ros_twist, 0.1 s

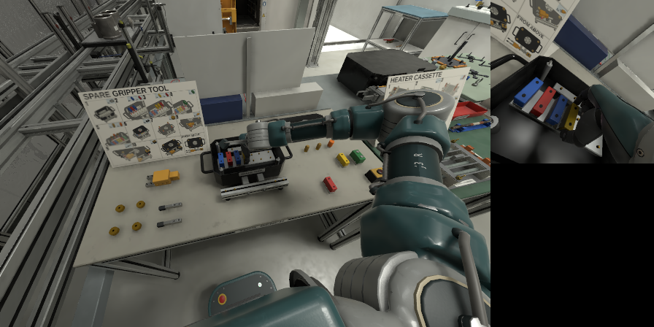R 547 -152 912, 1 2 -100, 100 -7 1, 33, tips 15 13 124, 13 77 125, 6 44 63, -10 43 56, -22 42 51. Base. Head -17 52. Camera 123 -25 1424, 59 -18 -79, -29 -96 0

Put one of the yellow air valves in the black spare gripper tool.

twist: {linear: {x: 0.002, y: 0.000, z: 0.019}, angular: {x: 0.00, y: 0.00, z: 0.00}}
gripper: {position: 0.019}
thumb: {thumb_x: -0.020, thumb_y: -0.180, thumb_z: 0.030}
index: {index_x: -0.030, index_y: 0.160, index_z: 0.030}
middle: {middle_x: 0.000, middle_y: 0.000, middle_z: 0.000}
ring: {ring_x: 0.000, ring_y: 0.000, ring_z: 0.000}
little: {little_x: 0.000, little_y: 0.000, little_z: 0.000}
cmd_vel: {linear: {x: 0.000, y: 0.000}, angular: {z: 0.00}}
head: {pan: 0.00, tilt: 0.00}
